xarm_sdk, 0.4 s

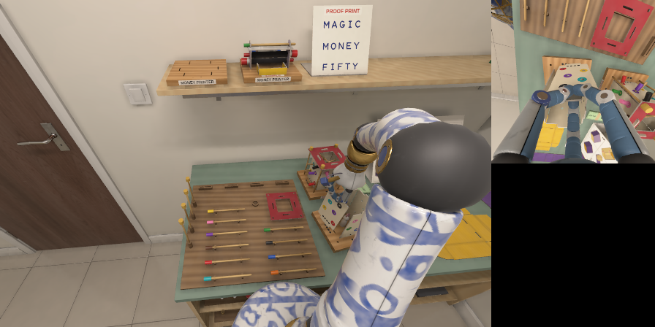R 449 -171 1002, 3 1 -100, 98 -21 3, 0, tips 0 -6 146, 7 3 146, -9 6 146. Base. Head -2 43. Camera 23 148 1564, 73 -2 -68, -3 -100 0
arm.set_servo_cartesian([449.3, -171.1, 1002.4, 178.4, -0.8, 78.2])
arm.set_gripper_position(0)
arm.move_thumb(0.0, -5.8, 146.4)
arm.move_index(6.6, 3.1, 146.0)
arm.move_middle(-8.9, 6.0, 146.2)
base.move(0.0, 0.0, 0.0)
head.move(-1.6, 43.1)

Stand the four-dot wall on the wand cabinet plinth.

arm.set_servo_cartesian([441.4, -185.6, 992.0, 179.9, 0.2, 73.7])
arm.move_thumb(0.0, 4.7, 140.3)
arm.move_index(-6.7, -4.1, 137.2)
arm.move_middle(4.2, -2.0, 138.8)
base.move(0.1, 0.0, 0.0)
